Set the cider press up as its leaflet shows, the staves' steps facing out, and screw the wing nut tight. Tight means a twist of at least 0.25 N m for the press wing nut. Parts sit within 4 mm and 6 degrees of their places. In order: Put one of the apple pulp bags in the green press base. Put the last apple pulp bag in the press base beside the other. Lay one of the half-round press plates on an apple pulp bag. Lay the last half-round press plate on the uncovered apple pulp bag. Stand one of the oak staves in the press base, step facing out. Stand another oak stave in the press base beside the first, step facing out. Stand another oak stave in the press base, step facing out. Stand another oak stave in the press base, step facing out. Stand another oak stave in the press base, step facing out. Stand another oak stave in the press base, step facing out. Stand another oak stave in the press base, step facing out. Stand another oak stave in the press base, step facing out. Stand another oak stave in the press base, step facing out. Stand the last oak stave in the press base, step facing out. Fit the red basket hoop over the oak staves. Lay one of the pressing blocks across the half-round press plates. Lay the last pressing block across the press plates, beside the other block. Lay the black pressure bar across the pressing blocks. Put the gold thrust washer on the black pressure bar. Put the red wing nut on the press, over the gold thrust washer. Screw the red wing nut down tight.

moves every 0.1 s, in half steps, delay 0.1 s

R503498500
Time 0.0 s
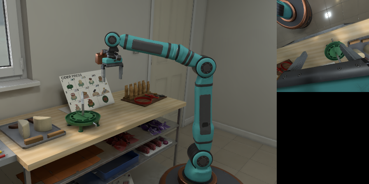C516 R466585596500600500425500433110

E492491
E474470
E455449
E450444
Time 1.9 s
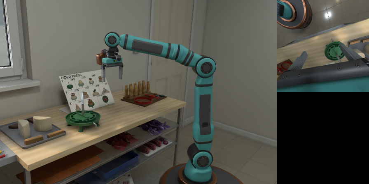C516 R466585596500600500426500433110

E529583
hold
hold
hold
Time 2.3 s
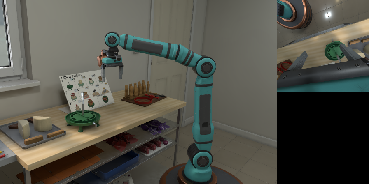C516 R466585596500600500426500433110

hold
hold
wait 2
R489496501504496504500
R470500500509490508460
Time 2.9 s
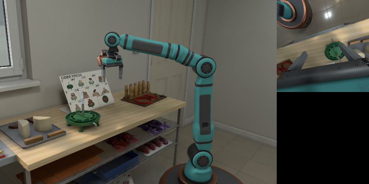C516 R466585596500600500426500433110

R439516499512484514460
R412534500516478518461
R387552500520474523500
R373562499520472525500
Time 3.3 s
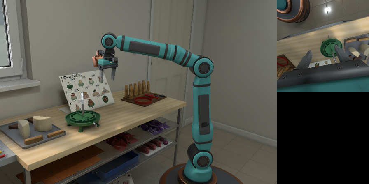C516 R456588596493600506432500427068

R364568498519470528500
R364572498518470529500
R363572497516470530500
R364572494517472530500
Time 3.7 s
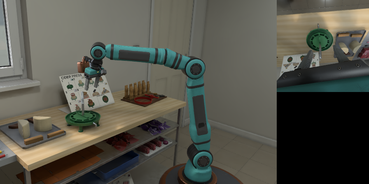C516 R431600596476596516446500416068

R363572494516472532500
R363572492513470534500
R362572493512470534500
R364570495509470533500
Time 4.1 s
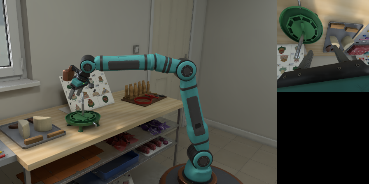C516 R406614595456588518462501407068

R364574493507470533500
R368572492506470534500
R380570491506474533500
R398562492504476530500
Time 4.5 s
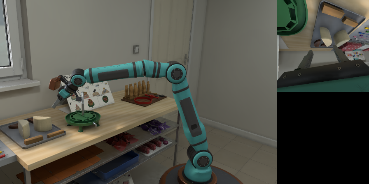C516 R380628594437576513481500402068

R430550495502482524500
R457536497500486516500
R482518498
hold
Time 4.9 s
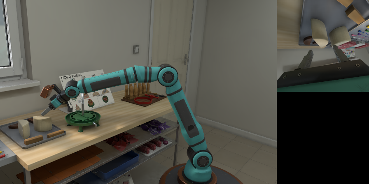C516 R365638592425566505493500400068

R502496500500500502500
R504496500500500502500
hold
hold
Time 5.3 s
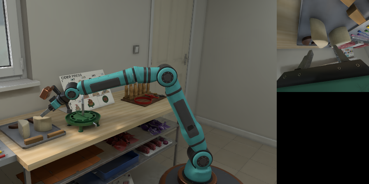C516 R364639592424565504494500400068

R502496500
hold
R504494500
R504492500
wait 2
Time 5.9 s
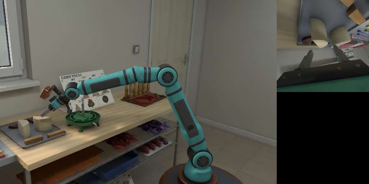C516 R364639592424564504494500400068

hold
R504506500
R504518500
R506528502
R504532502
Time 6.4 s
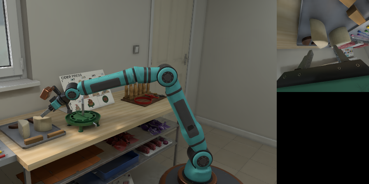C516 R365640592424564504494500400068

R504534500
R502536500
R504532500
R504528500
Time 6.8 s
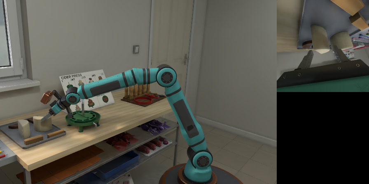C516 R365647592424564504494500400068

hold
R502506500500500500460
R502498500500500500460
R502496500500500500460
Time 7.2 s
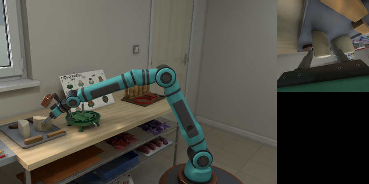C516 R365651592424564504494500400068

R502496500
hold
R502496500500500500460
R502496500500500500460
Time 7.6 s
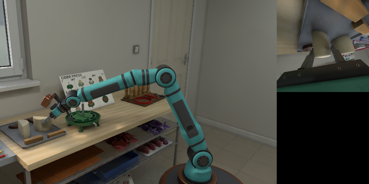C516 R365651592424565504494500400045

R502496500500500500490
R502494500500500500490
R502482500500500500490
R504464500
R514436501500506502500
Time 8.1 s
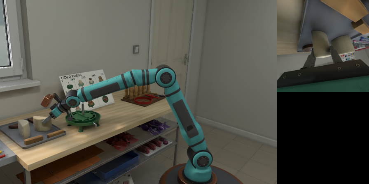C516 R365651592424565504494500400045

R530416504500512502500
R561408512500526502500
R592416518500540502500
R620438524500554502500
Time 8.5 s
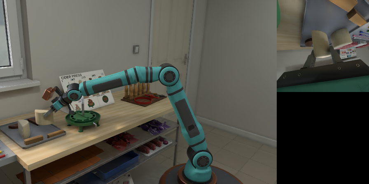C516 R369639593425565510487500401045

R636458527500560502500
R641476533502562501500
R640484536503558501500
R627496539503548501500
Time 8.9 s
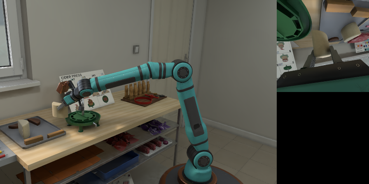C516 R392630598432565535453499411045

R607502540500536500500
R576508538500522500500
R549508530500512500500
R526508517
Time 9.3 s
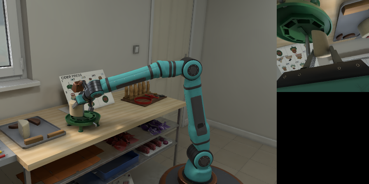C516 R412631605443564551433499426045

hold
hold
hold
R506502503
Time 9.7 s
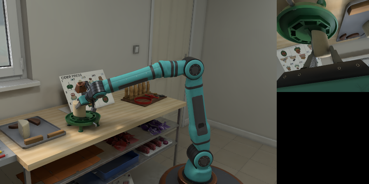C516 R415632607444565552432500427045

R507510504501502499500
R507516504
R504514502
R504508499
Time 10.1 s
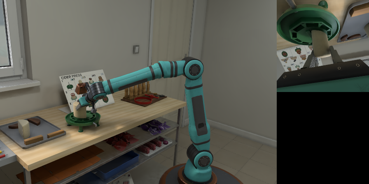C516 R415635608445565553431501428045

hold
hold
R503496500
hold
R503498500500498500510
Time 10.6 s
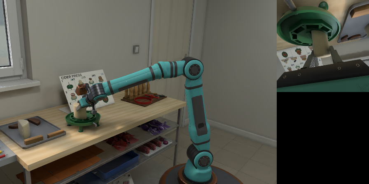C516 R416636608445565553431500428045

R503498500500500500507
hold
hold
R503494500
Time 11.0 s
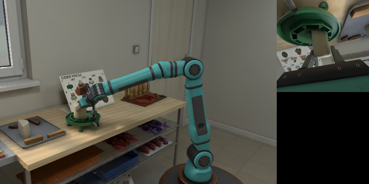C516 R416636608445565553431500428052

R503482500
R503468500
R503454500
R501446499
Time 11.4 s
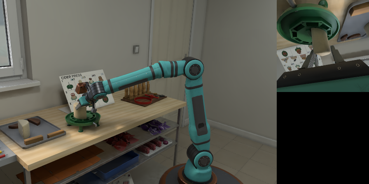C516 R416633608445565553431500428052

R497442491496500496500
R489442480492500491500
R474462458482504481500
R457488444472506474500
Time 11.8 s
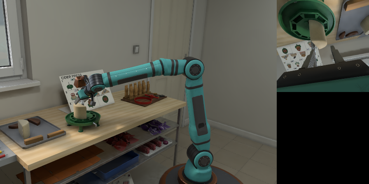C516 R414623606447568551431500428052

R437516447461506463500
R425530464455506457500
R421534492453506456500
R425530514457506461500
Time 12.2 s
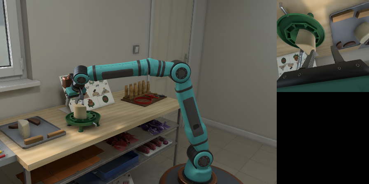C516 R402626597468589534428500431052

R443520523468506470500
R462512520480504481500
R484504512490502491500
R496498504
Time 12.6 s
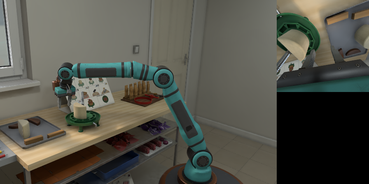C516 R392630601485598517426500433052

hold
hold
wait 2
B500501500
B503508500
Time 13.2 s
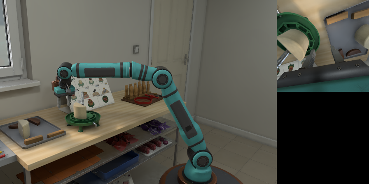C516 R392630601486598516426500433052

B507521500
B511536500
B514547500
B517553500
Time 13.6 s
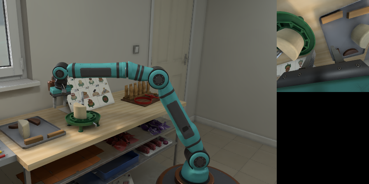C516 R384630598486598516426500433052

B518555501
B516551501
B513543500
B510532500
